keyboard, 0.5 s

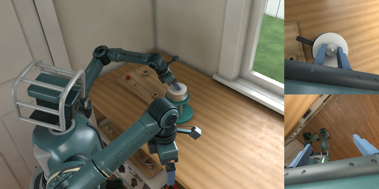R 17 687 516, 0 100 0, 21 0 -98, 110. L 116 886 1149, 51 85 12, 24 0 -97, 29. Base. Camera 1079, -5 63 78, 100 7 0

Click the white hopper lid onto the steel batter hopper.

L> d1 f6 z15
